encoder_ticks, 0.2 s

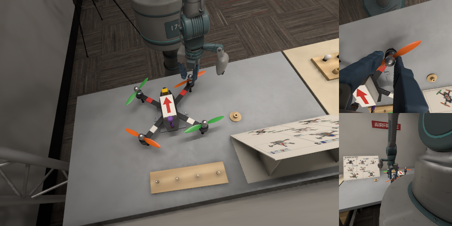R joints 12 45 124 -1 11 35, 453 -87 115, 1 0 -100, 72 69 0, 31. Torso joints 339. Base. Camera 846 -328 684, -45 10 -89, 45 89 -12
2180,2558,3458,2040,2168,2448,31,339,0,0,2048

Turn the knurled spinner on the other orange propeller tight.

2178,2555,3469,2057,2160,2098,31,338,0,0,2048
